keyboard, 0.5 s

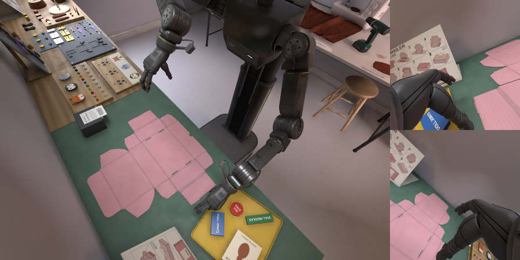R -112 463 512, 0 100 0, -77 0 -63, 81, tips 13 -11 103, 20 89 104, 5 90 105, -8 33 56, -18 33 50. L 65 777 192, -39 92 3, 60 23 77, 81, tips 13 11 103, 20 -89 104, 5 -90 105, -8 -33 56, -18 -32 50. Base. Camera 1629, 3 83 56, 100 -4 0

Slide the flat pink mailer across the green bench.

L> a84 r22 w23 k14 e10 l4
